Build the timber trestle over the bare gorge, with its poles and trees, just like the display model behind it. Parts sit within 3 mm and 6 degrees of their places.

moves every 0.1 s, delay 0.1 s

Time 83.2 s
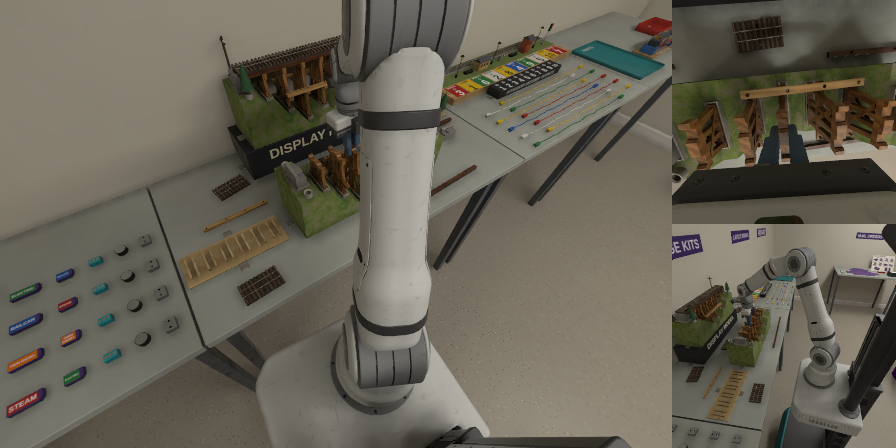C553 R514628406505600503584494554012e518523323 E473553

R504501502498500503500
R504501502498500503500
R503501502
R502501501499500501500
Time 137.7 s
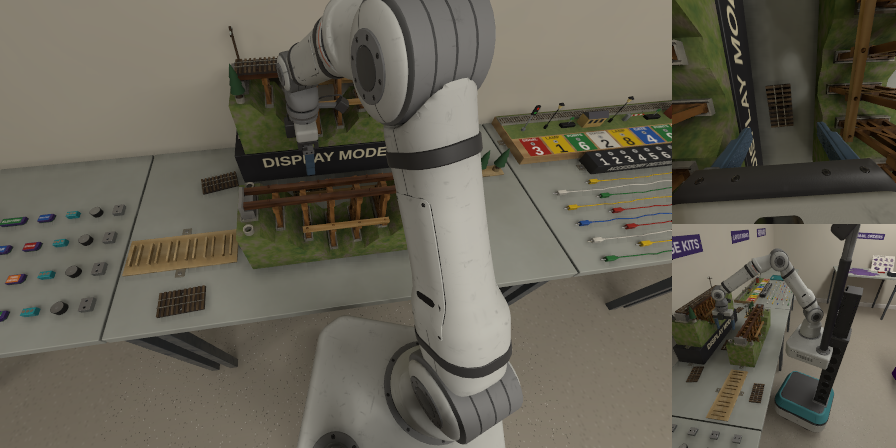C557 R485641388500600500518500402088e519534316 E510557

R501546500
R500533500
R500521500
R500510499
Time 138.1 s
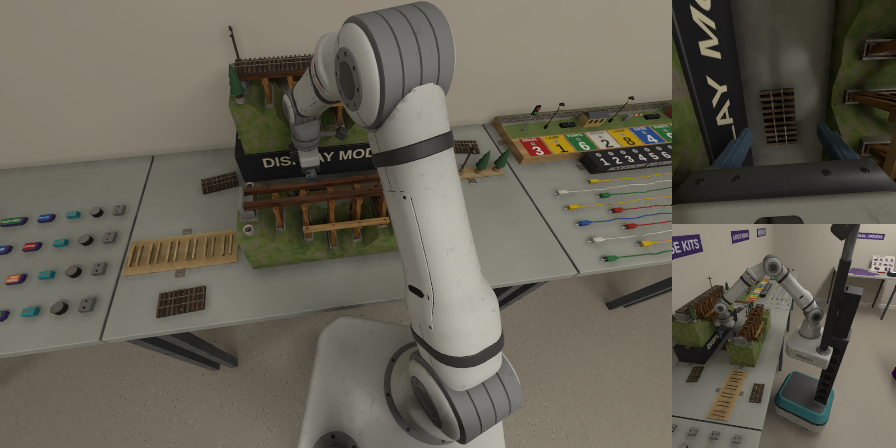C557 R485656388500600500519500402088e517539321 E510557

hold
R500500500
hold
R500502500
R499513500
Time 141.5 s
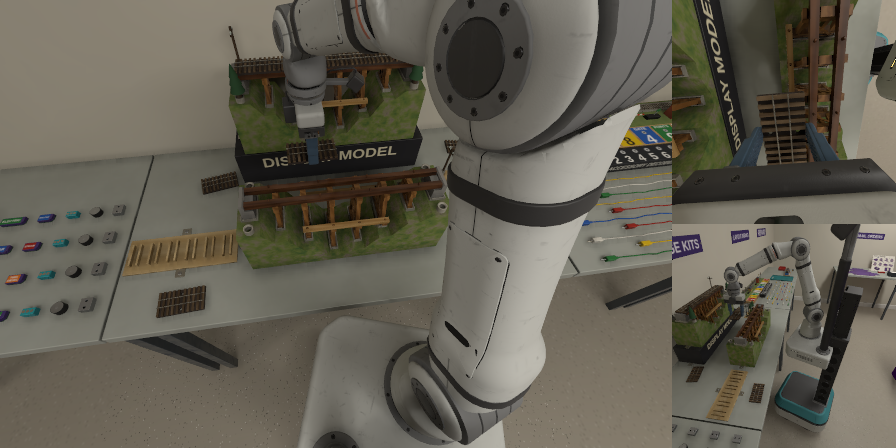C557 R491609366500600500515500401058e530518290 E510557

R511508459500502499500
R507513474
R503514488
R501509497
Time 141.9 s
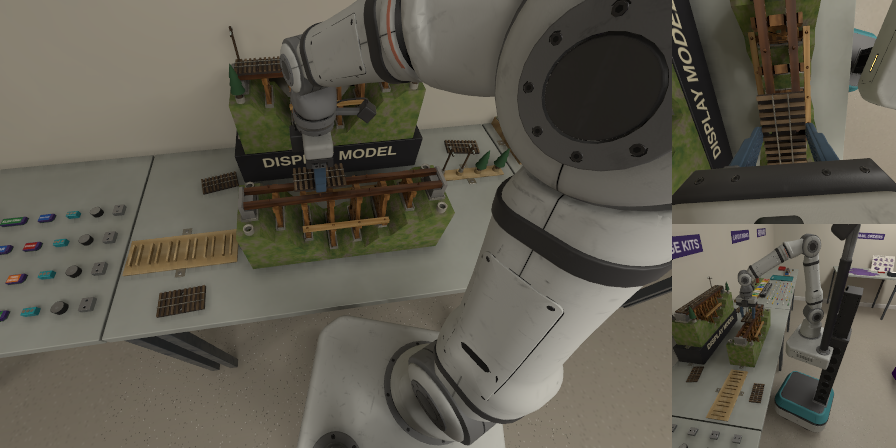C556 R494613352500600501513501401058e535514278 E510557

R500503499
hold
hold
hold
R499502500
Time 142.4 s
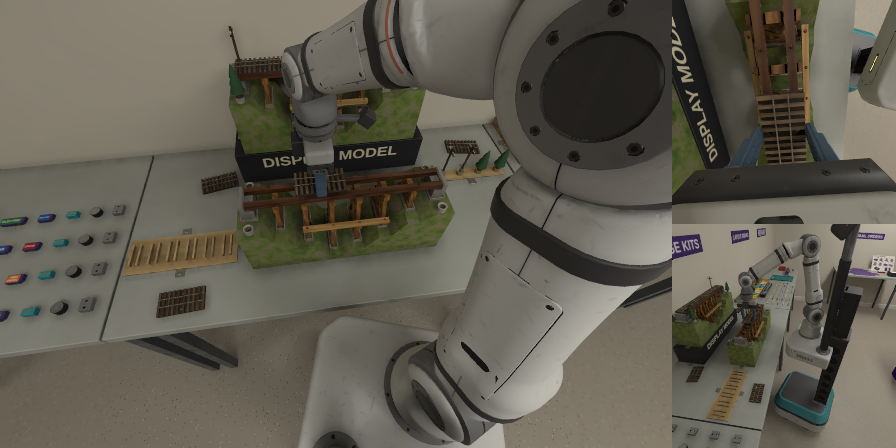C557 R495615351500600500513500401058e535514278 E510557

R499505500
R499506500
R499506500
R499506499
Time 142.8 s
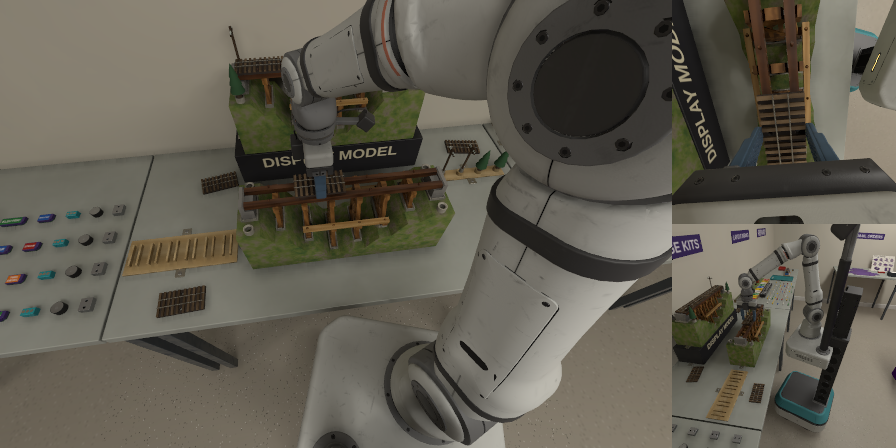C556 R494617351500600500513500401058e535514279 E510557

R499506500
R500506500
R500505500
R500504500
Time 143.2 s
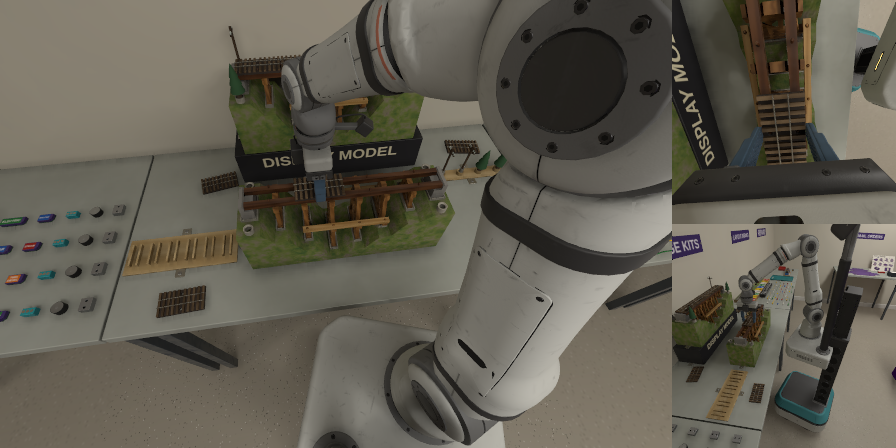C557 R494619351500600500513500401058e534514280 E510557

R500503500
R500503500500500500500
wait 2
R500501500500500500512
R500500500
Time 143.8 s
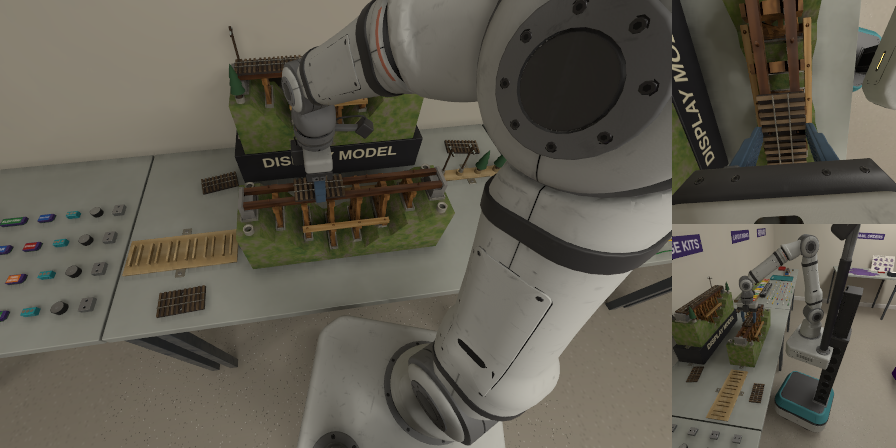C556 R494619351500600501513501401058e534514280 E510557

hold
hold
hold
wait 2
R500489500
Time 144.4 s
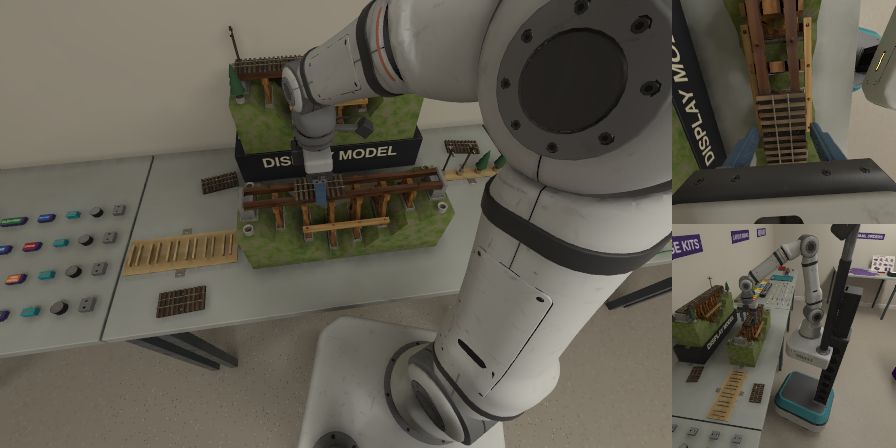C557 R494619351500600501513501401070e534514280 E510557

R498479498500500500504
R488476493
R475480486
R460488478500499500500
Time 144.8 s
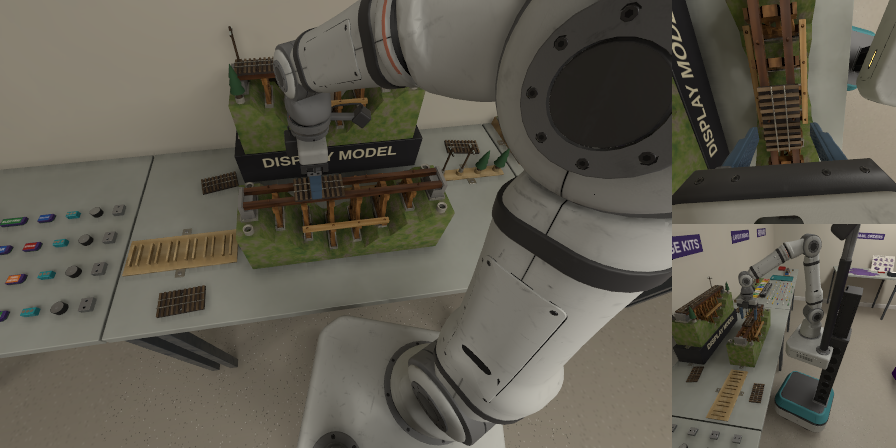C557 R489611349500600501513501401074e535514276 E510557

R450495472
R444499469499499500500
R442502468499499500500
R443504468
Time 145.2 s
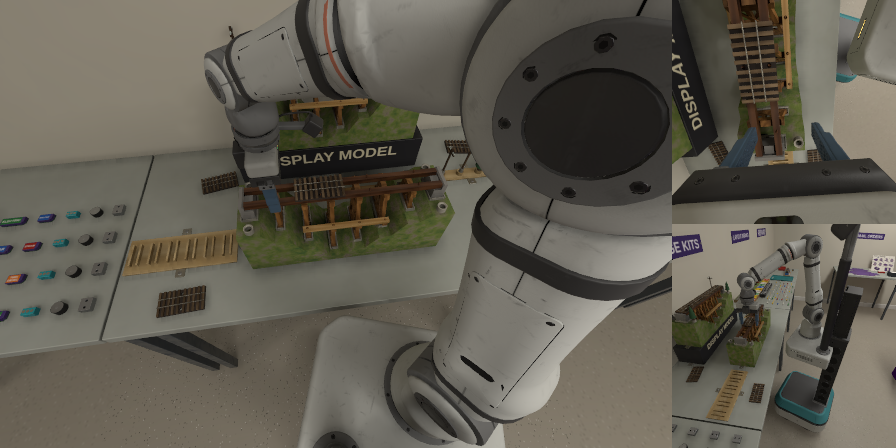C557 R467610337501600501515501401074e529514276 E510557

R445507469500499501500
R448515472500499501500
R451526474
R454538476499499500500
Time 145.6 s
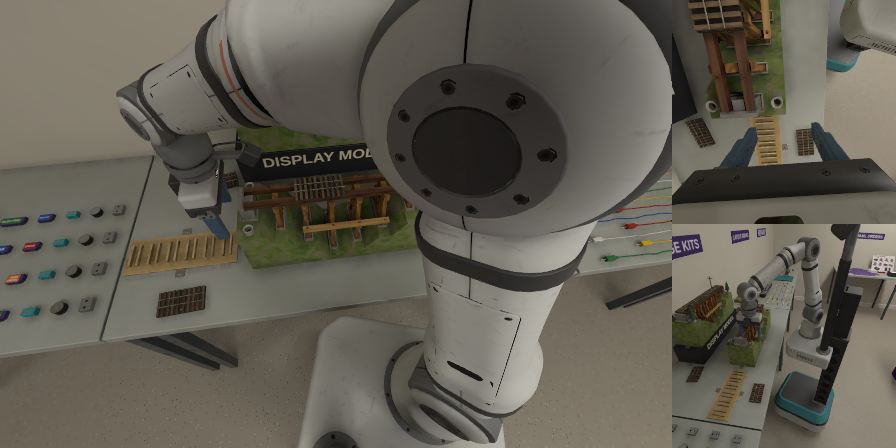C556 R446616325501600501516501401074e517518278 E510557

R457545478
R460549479500499501500
R462551479
R462550480
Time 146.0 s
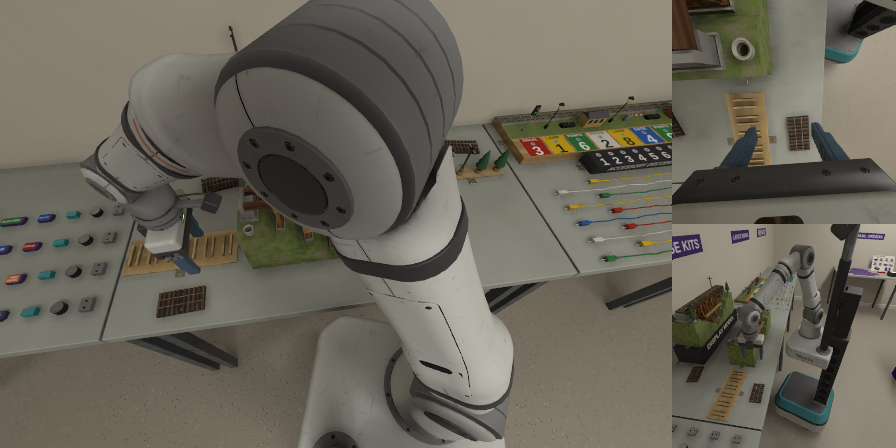C556 R429635315501600501517501401074e500525281 E510557

R463549481
R467542483499499501500
R474535485
R481525490
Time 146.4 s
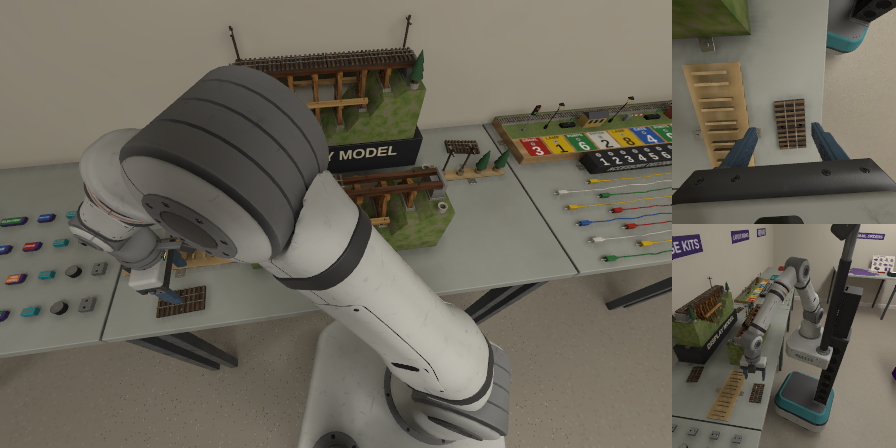C556 R417651309500600500518500402074e487534282 E510557

R487517493
R494508497
hold
hold
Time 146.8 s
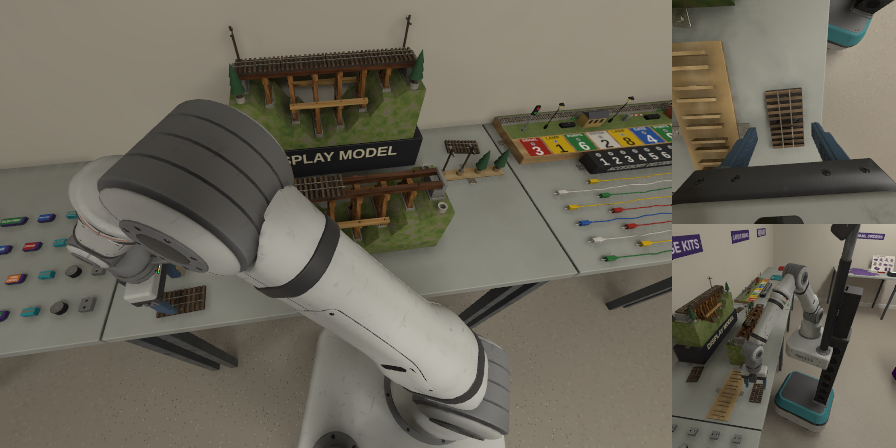C556 R412657306500600500518500402074e481539282 E510557

hold
hold
R499512498
R498525497500500501500
R499529497
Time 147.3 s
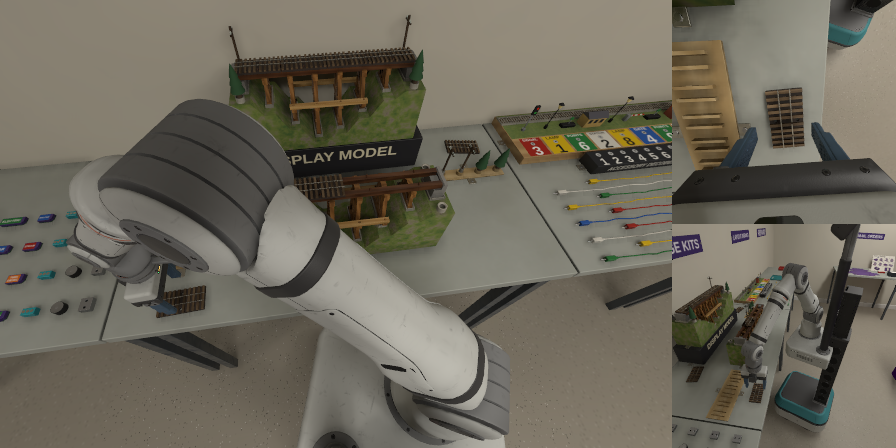C556 R412660306500600500518500402074e478541282 E510557

R500523499
R501513500
hold
hold
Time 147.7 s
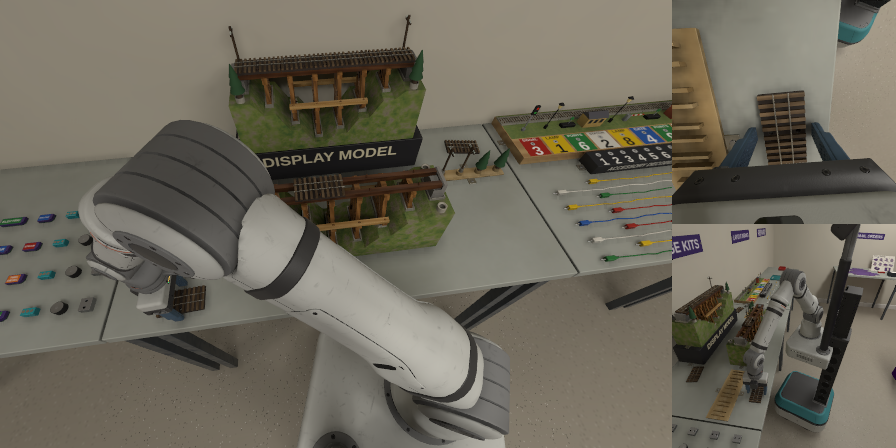C556 R412668305499600500518500402074e476544283 E510557

R500499500500500500476
hold
hold
hold
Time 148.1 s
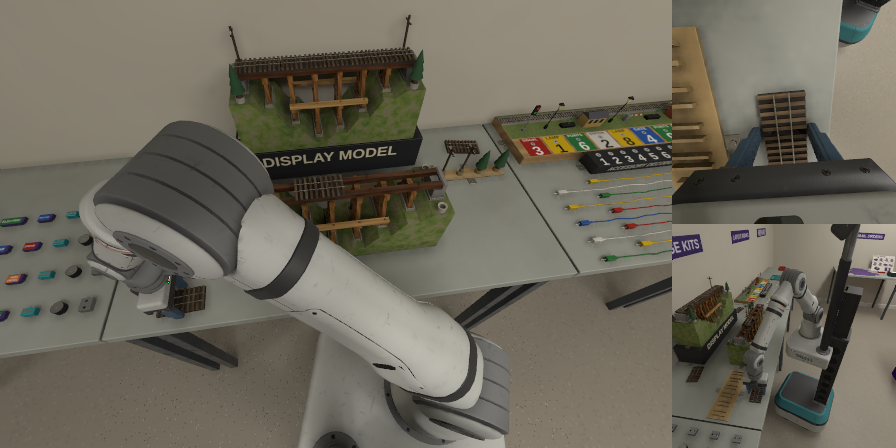C556 R412668305499600500518500402058e476544283 E510557

hold
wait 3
R501489501
R503477502
R510461507
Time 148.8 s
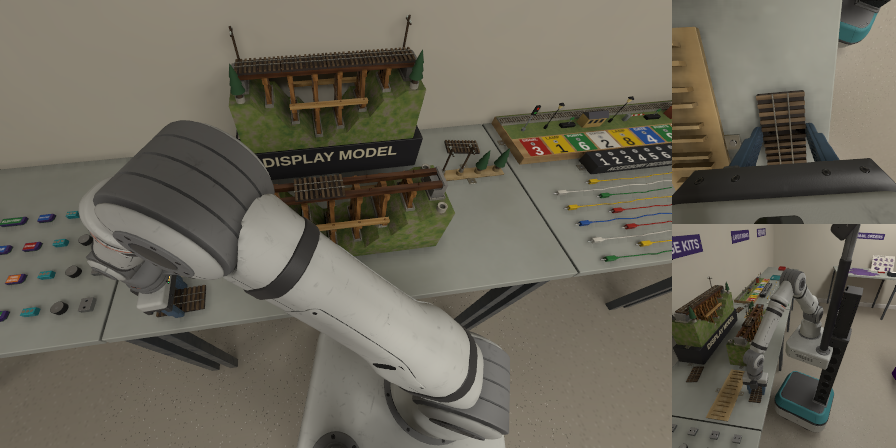C557 R412666306499600500518500402058e478542283 E510557

R518452512
R523445517
R526444520
R527444520500501499500
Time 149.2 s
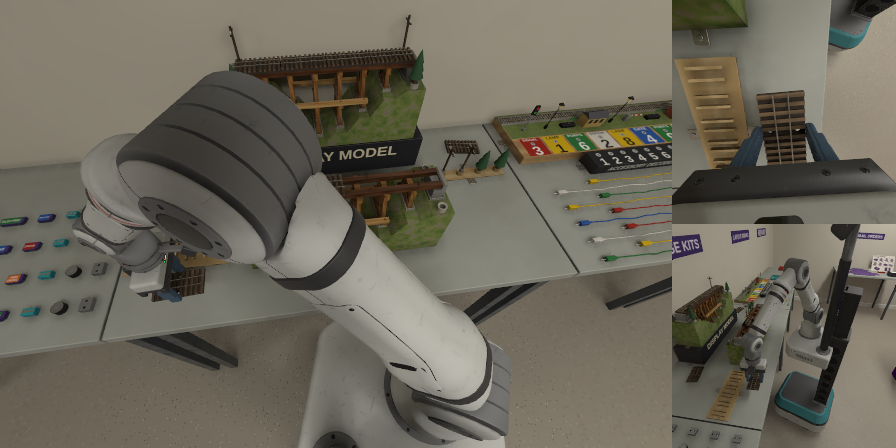C557 R418649310498600500518500402058e488533282 E510557

R528444520
R529445521
R530447523500501499500
R532454525
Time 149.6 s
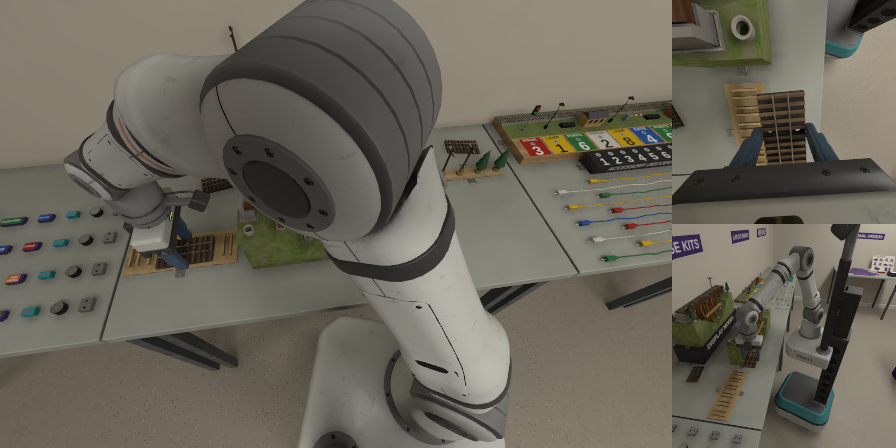C556 R429626319499600500517500401058e504523281 E510557

R535463527500501499500
R538478529
R540490531501501499500
R544497534501502499500
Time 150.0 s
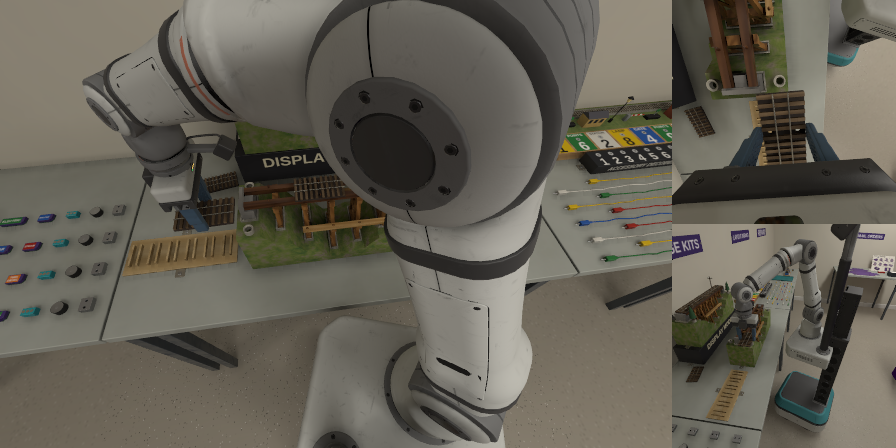C556 R443610330499600500516500401058e516518280 E510557

R547500535
R542504532500501500500
R534510526500501500500
R520513516
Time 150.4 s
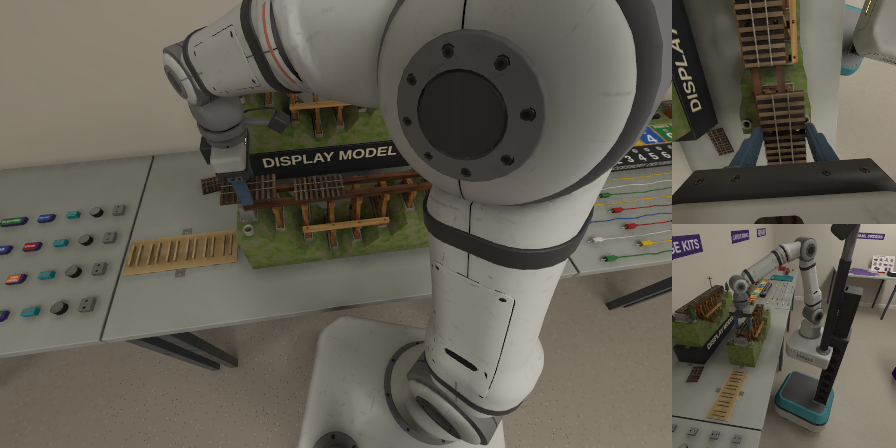C557 R461610343500600500514500401058e523517281 E510557

R510513508
R503509503
hold
hold
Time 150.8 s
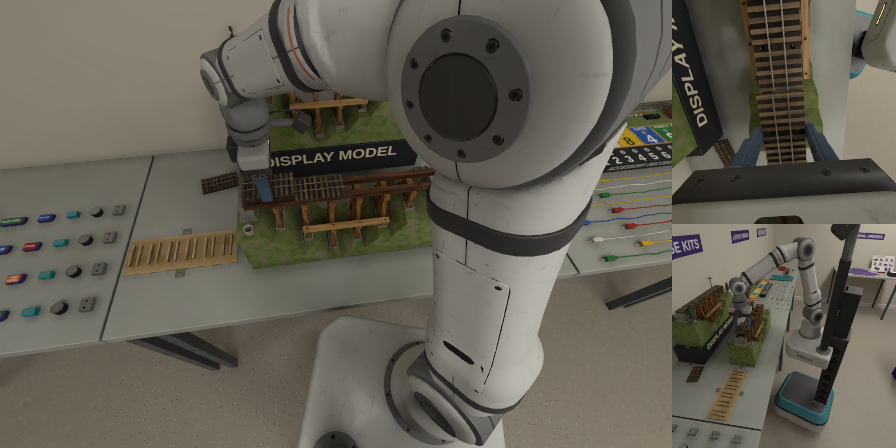C557 R468615348500600500513500401058e524517284 E510557

hold
R499500499
R499503499
R499505499
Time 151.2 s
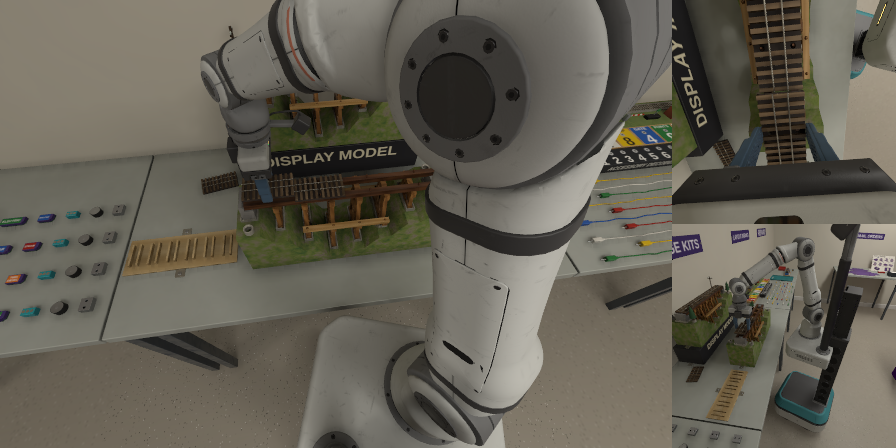C556 R467615348500600500513500401058e524517284 E510557

R499506500
R499506500
R500506499
R500506499
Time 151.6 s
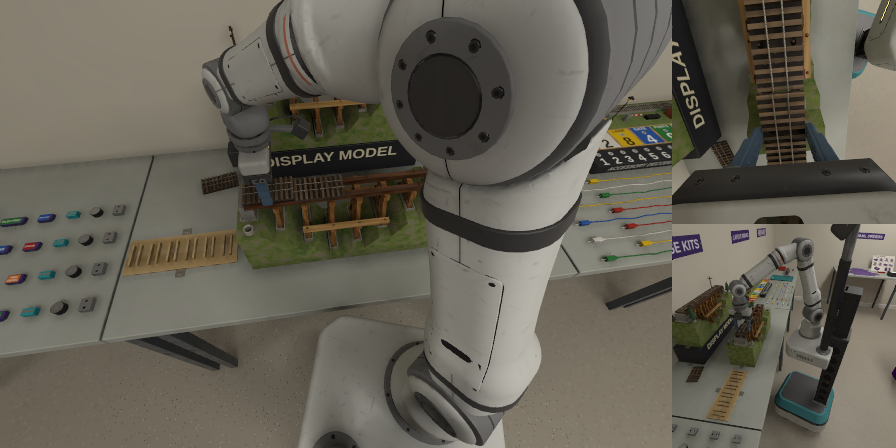C557 R467618348500600500513500401058e523518285 E510557

R500505500
R500505501
R500504500
hold
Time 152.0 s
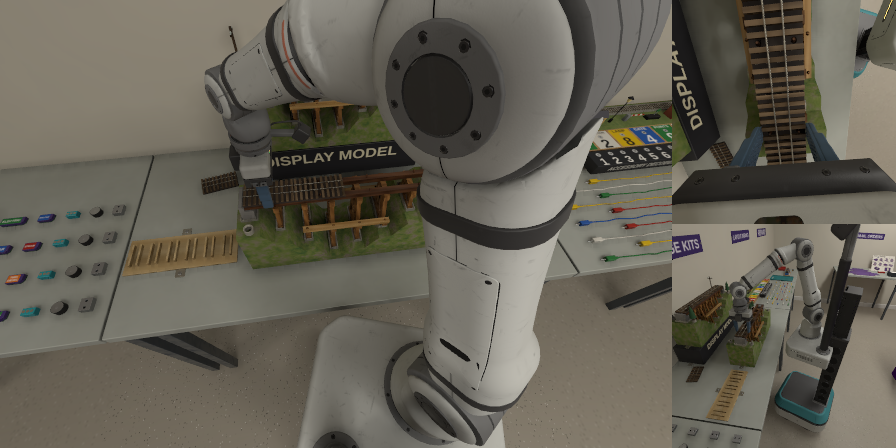C556 R467620348500600500513500401058e522518285 E510557

R500504500
hold
hold
R500502500500500500512
R500500500
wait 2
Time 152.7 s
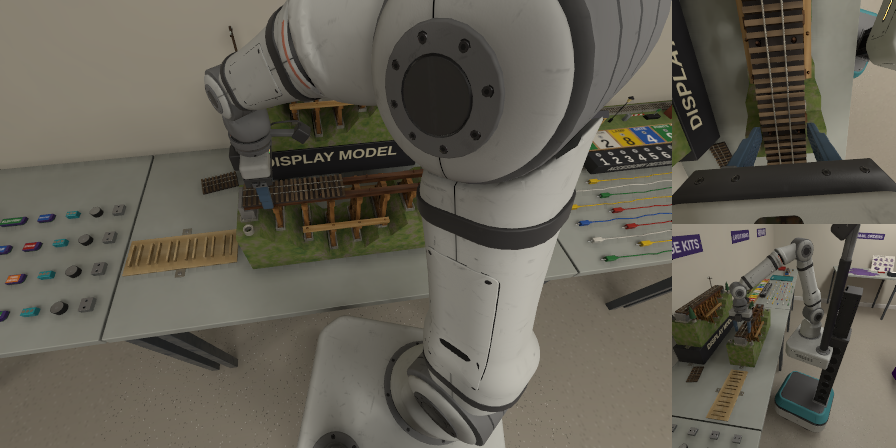C557 R467619348500600500513500401067e523518285 E510557

hold
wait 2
R500489500
R498480501500500500512
R491476508500499500500
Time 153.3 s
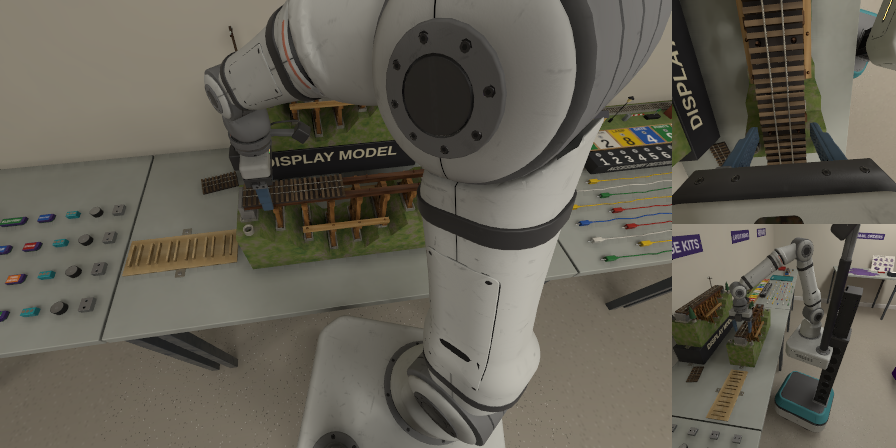C557 R467618348500600500513500401070e523518285 E510557

R481479517500498500500
R469485530500497500500
R460491537500496500500
R458499539500495500500
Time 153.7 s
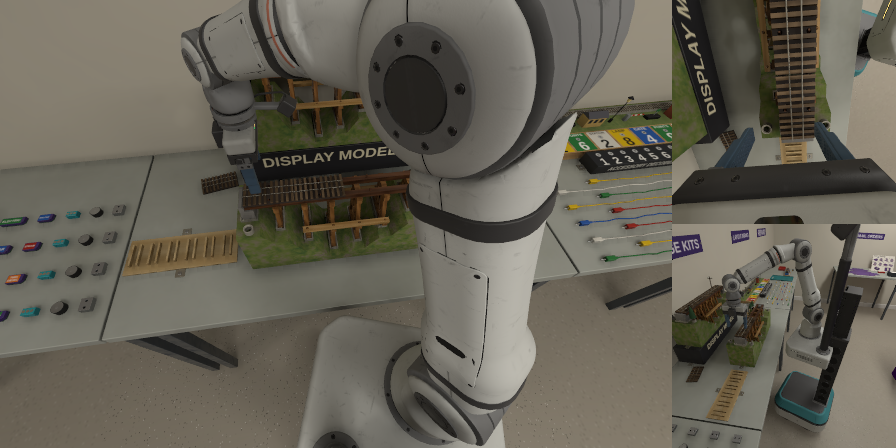C556 R458609357500600500516500401082e516522292 E510557

R460507537500495500500
R463519535500496500500
R465530534500497500500
R467541532501497501500
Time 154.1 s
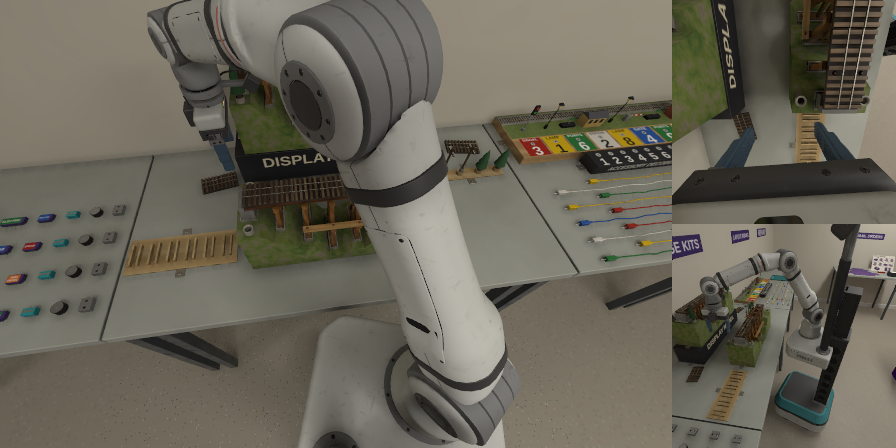C556 R441614372500600500523499403082e501535307 E510557

R469547529501496501500
R471550527
R470551528500497500500
R471550528500497500500
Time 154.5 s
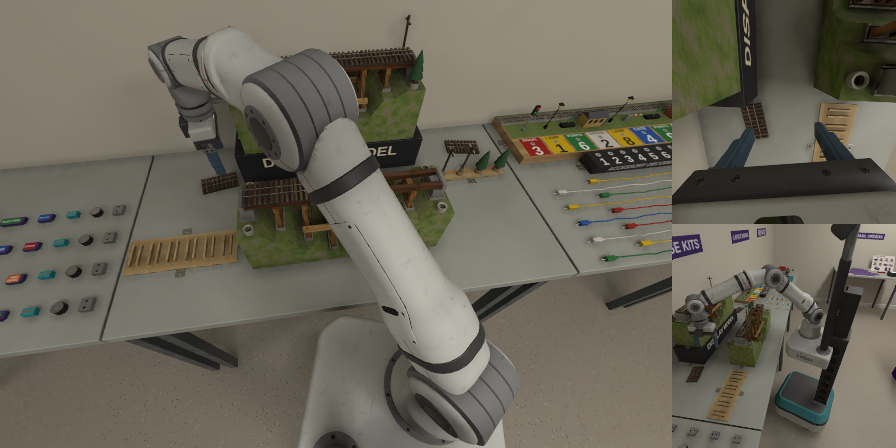C556 R429633383500600500527500404082e490554319 E510557

R472547527501497501500
R475541523501497501500
R479533519
R485524514
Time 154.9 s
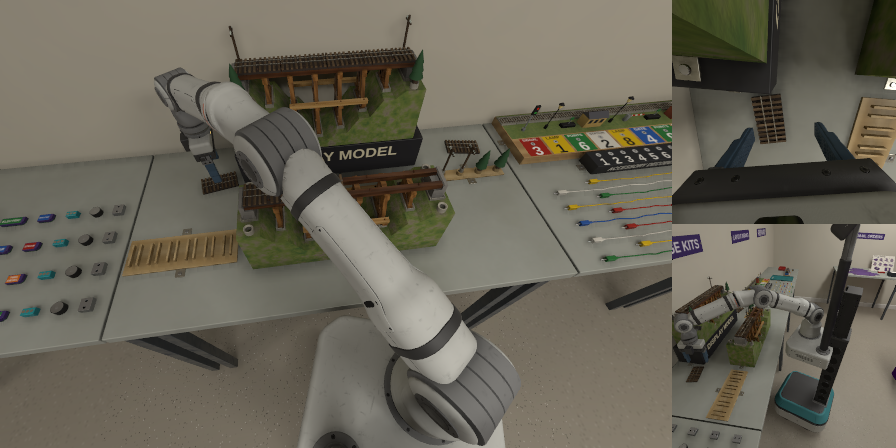C557 R419650393500600500531500405082e482573326 E510557

R490516509501499500500
R495507504
hold
hold
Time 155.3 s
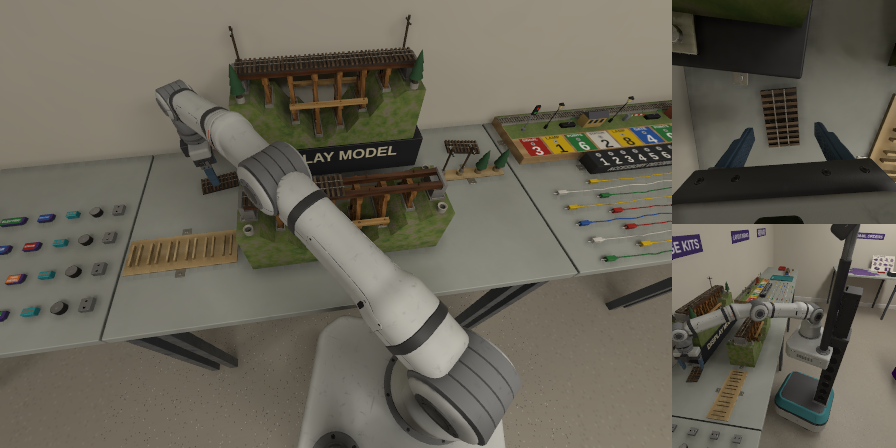C557 R415657397500600501532500405082e479588329 E510557

R501500500
hold
R500501500
R500507500499500501500
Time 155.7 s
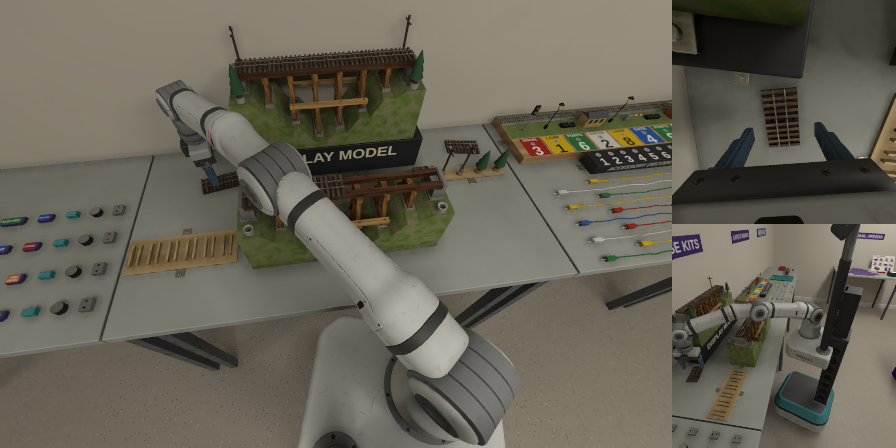C557 R415657397500600501532500405082e479588329 E510557

R500515499
R500522499
R500524499
R500520499
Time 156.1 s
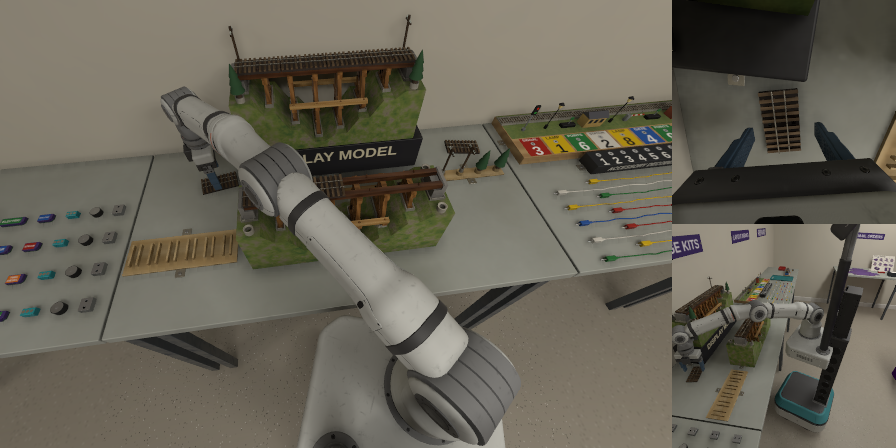C557 R415662396500600500532500405082e479589330 E510557

R500514500
R500507500
hold
hold
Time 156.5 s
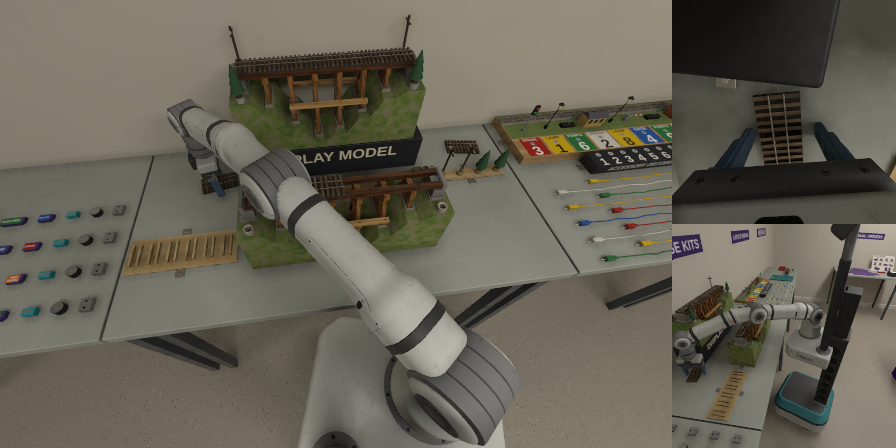C557 R415669396500600500532500405082e478592330 E510557

R500499500500500501468
hold
hold
hold
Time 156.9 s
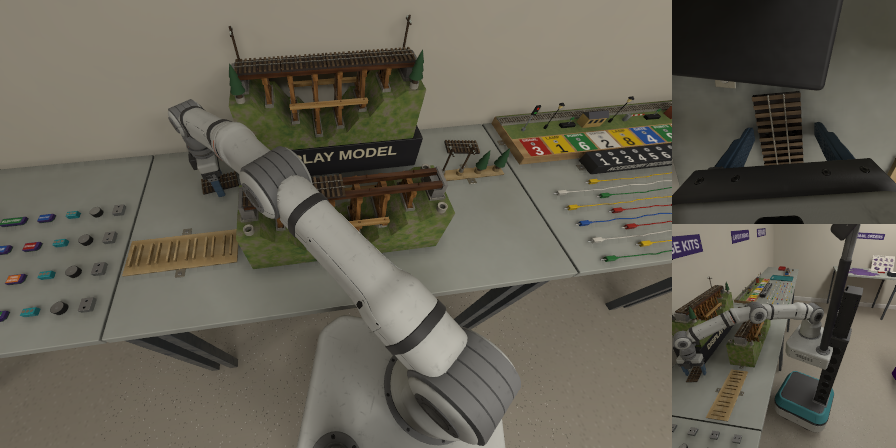C557 R415669396499600500532500405079e478591330 E510557

hold
hold
hold
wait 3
R501488499
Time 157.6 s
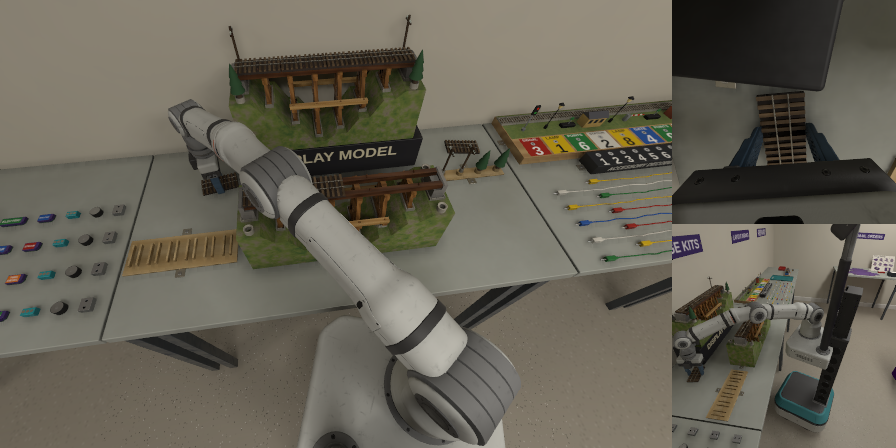C557 R415669396499600500532500405058e478591330 E510557

R502474496
R506458485
R510450474500501499490
R514444466
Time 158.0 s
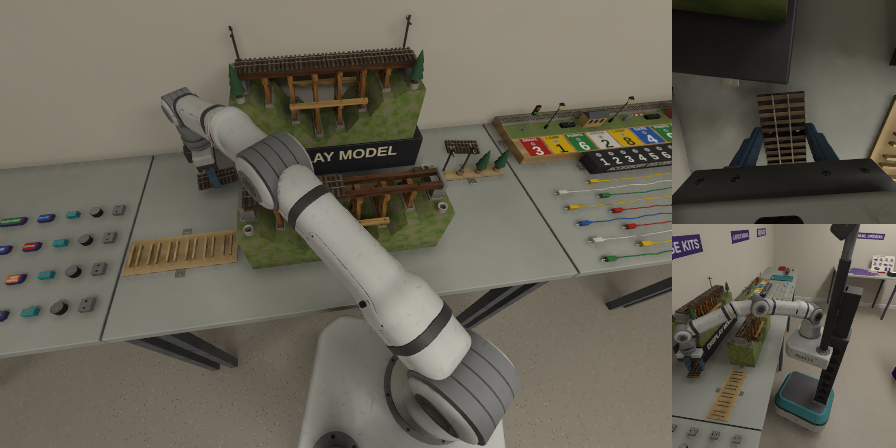C557 R417654391499600500532500405058e481574326 E510557

R517444463
R519444463499501500500
R520444463499502500500
R522445463500502500500
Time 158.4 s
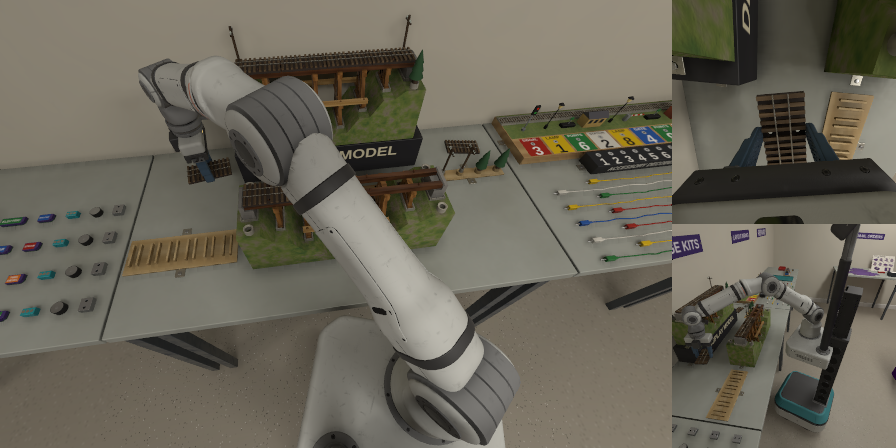C557 R423634378499600500530500405058e487554317 E510557

R524447462500502499500
R529452460499502499500
R533460460499502499500
R537473462499503500500
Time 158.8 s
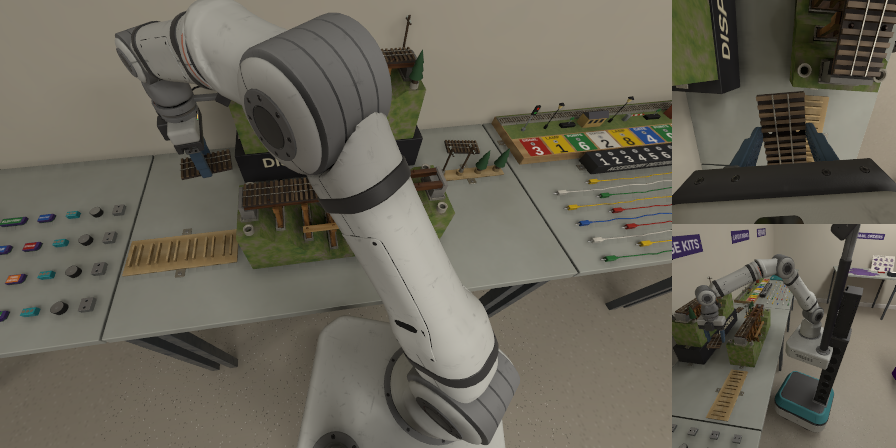C557 R435612360499600500527500404058e503530299 E510557

R540485465500503500500
R546497468500503500500
R554503470499503499500
R561503476499503499500
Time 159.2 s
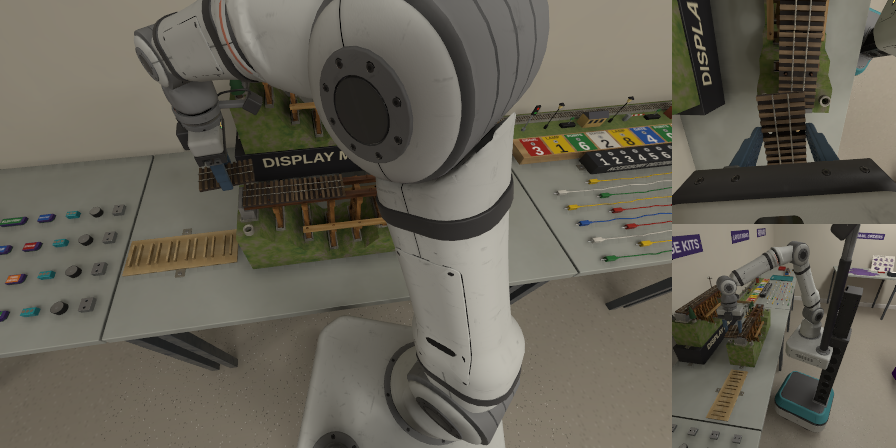C556 R454609347499600500523500403058e519519285 E510557

R565501483500503499500
R568500492500503500500
R569500499500504500500
R568500508500504499500
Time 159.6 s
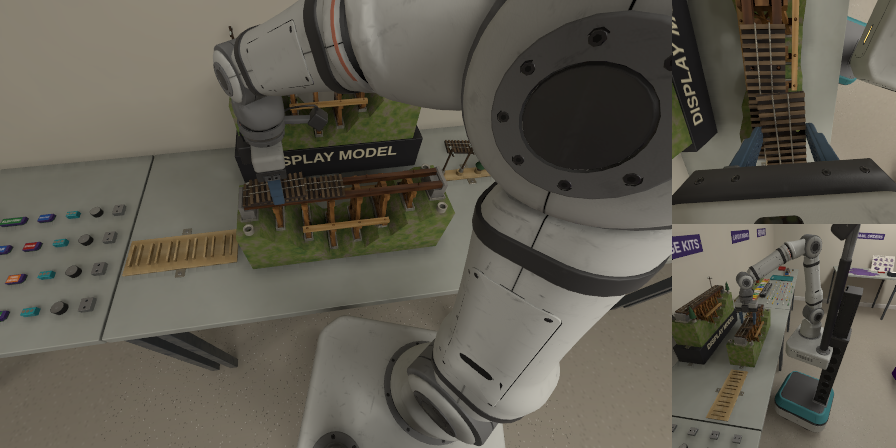C556 R478609342498600500520500402058e531514276 E510557

R567500514500503499500
R565500520500502499500
R563500523500502499500
R554504523500502499500
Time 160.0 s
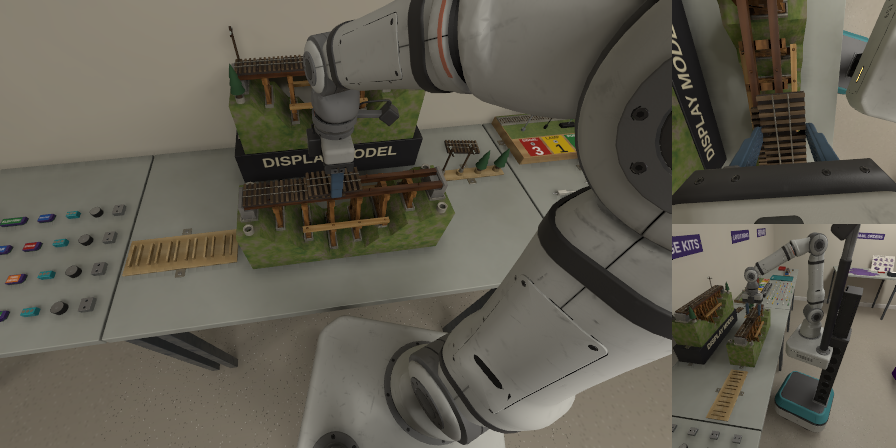C556 R505609348498600500515500401058e540512270 E510557

R543509521500502499500
R526513515
R513514509
R504510503
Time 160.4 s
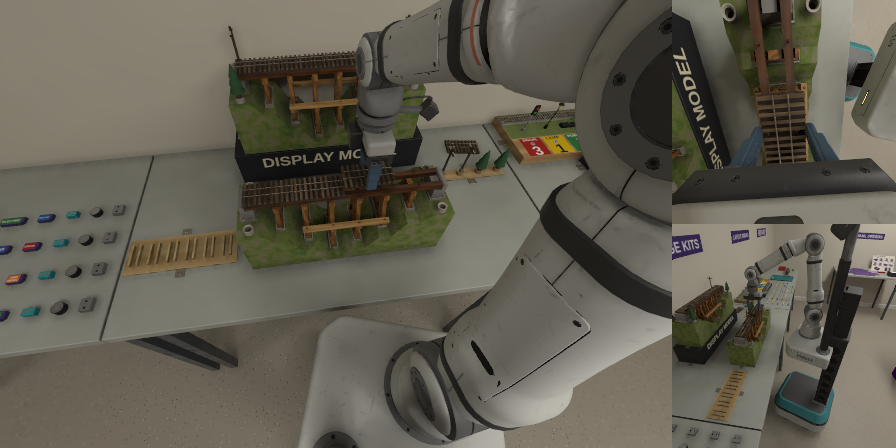C557 R520614355499600500513500401058e542513274 E510557

hold
hold
R500499501
hold
hold
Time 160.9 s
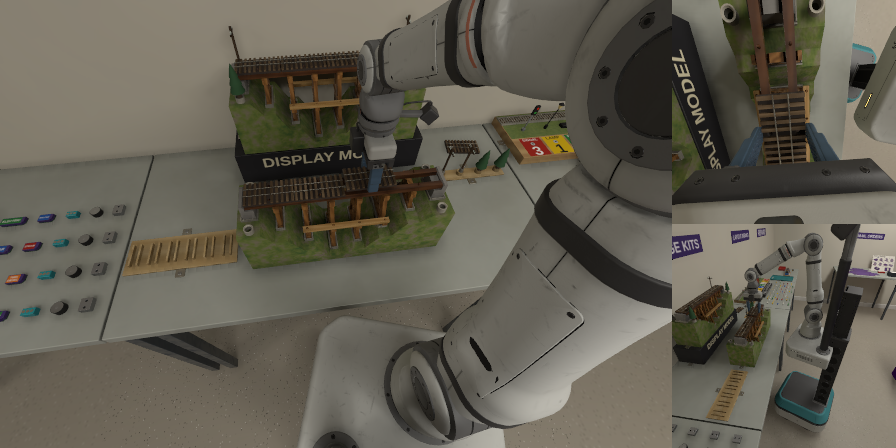C557 R521615355499600500513500401058e542513274 E510557

R500501500
R500503500
R500505501501500500500
R500506501
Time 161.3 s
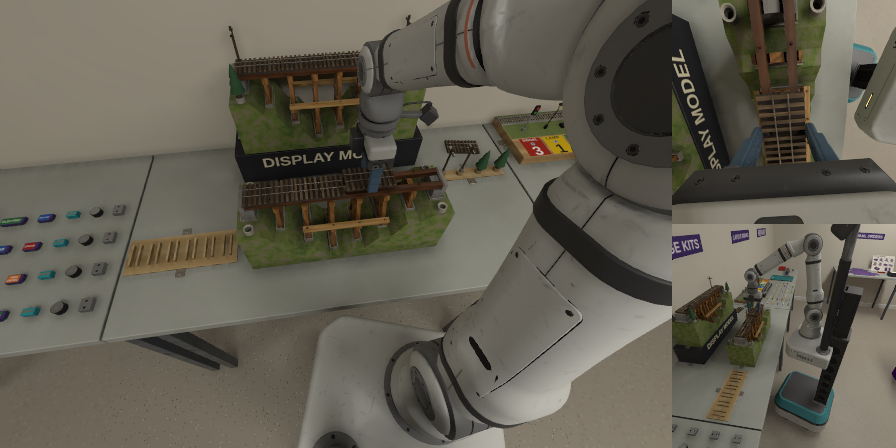C557 R521616355499600500513500401058e542513275 E510557

R500506500
R500506500
R500506500
R500506500
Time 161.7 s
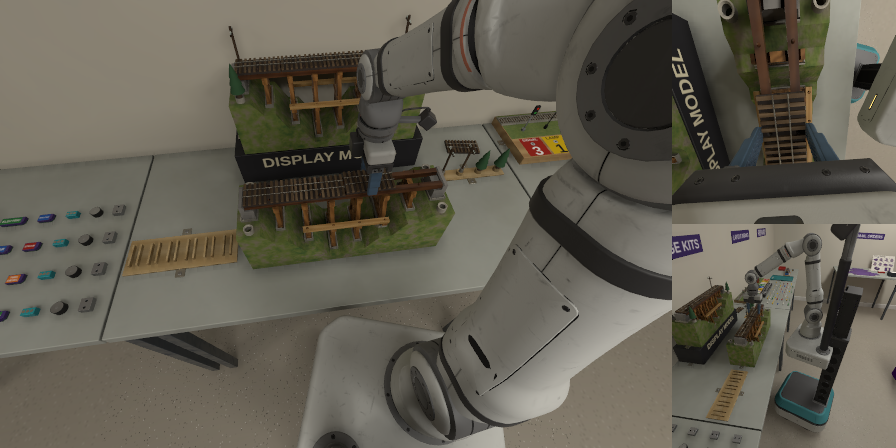C557 R521619355499600501513501401058e541513276 E510557

R500505500
hold
hold
R500501500500500500512
R500500500
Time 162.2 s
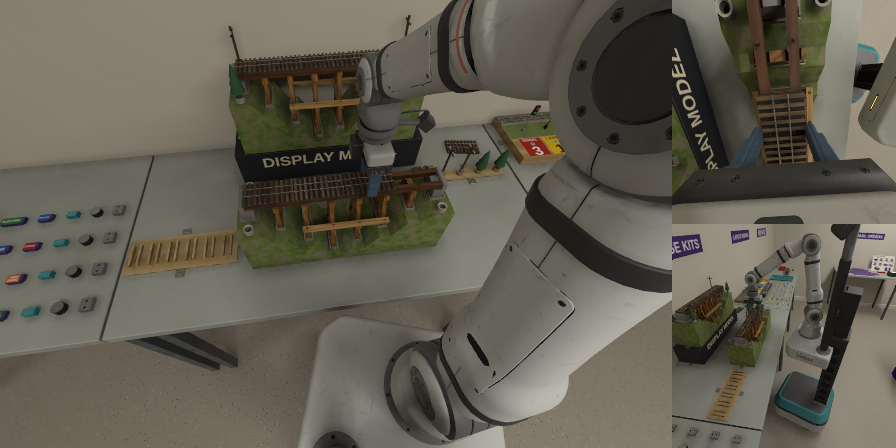C556 R521620355499600500513500401058e541513277 E510557

hold
hold
hold
hold
hold
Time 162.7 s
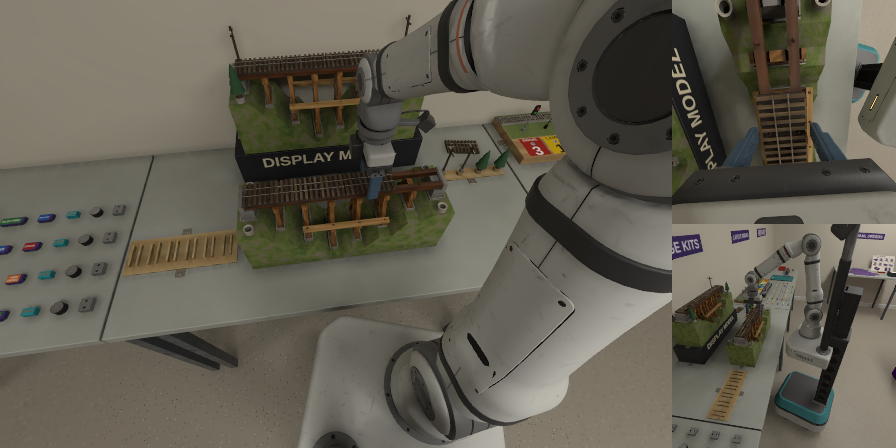C557 R521620355499600500513501401070e541513277 E510557

R500489500
R502479500500500500504
R512475504501501500500
R524479508
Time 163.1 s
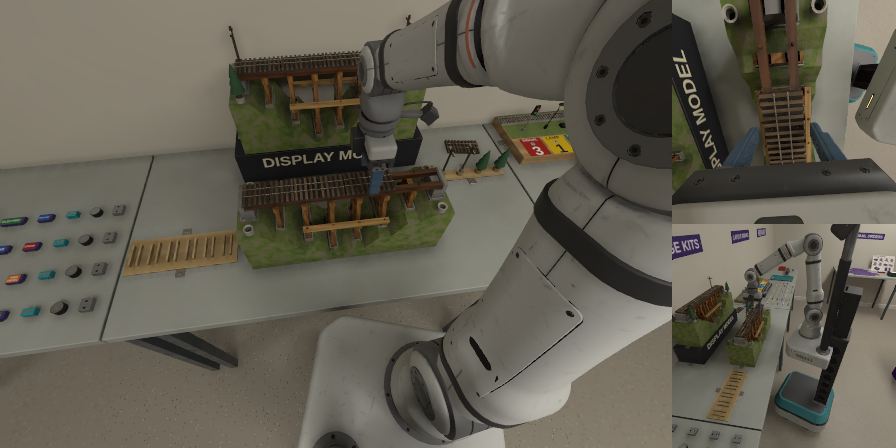C556 R521614355499600501513501401070e542513275 E510557

R540487515500502500500
R552494521499502500500
R558500526499502500500
R558502530500502499500
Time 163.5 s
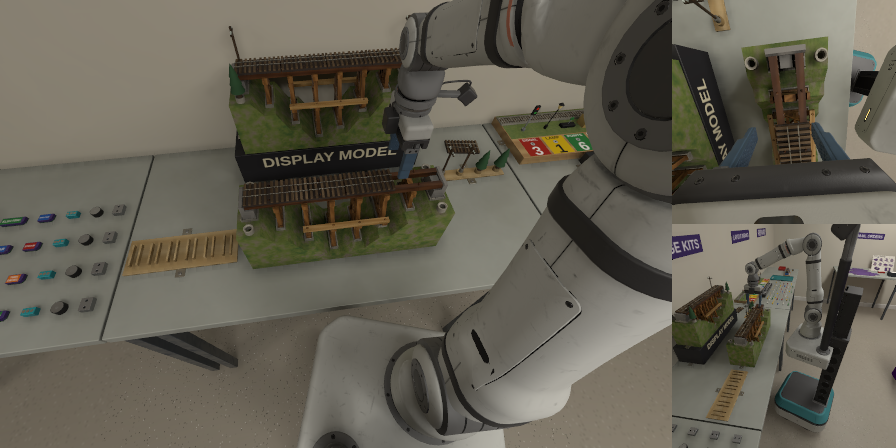C557 R542610364499600500510500401074e545513277 E510557

R556504532500503499500
R555506535500503499500
R553509539500503499500
R551511541
